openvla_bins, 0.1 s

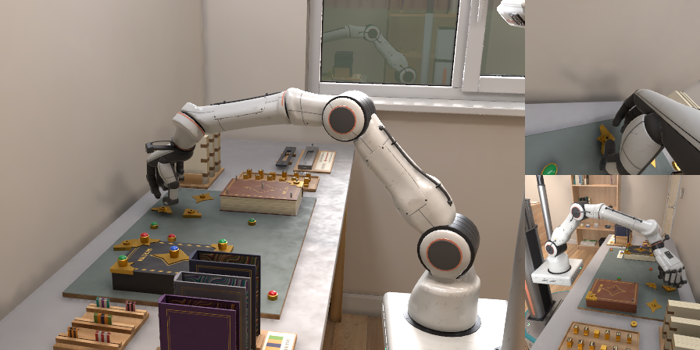R -280 74 1699, -4 94 33, -57 -29 77, 18, tips 24 39 155, 24 94 157, 9 62 105, -14 58 94, -31 55 84. Base. Camera 1423, 1 -95 -30

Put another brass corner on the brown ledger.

128 130 129 128 128 128 28 128 130 128 128 126 128 128 128 128 128 128 128 128 128 128 128 128 128
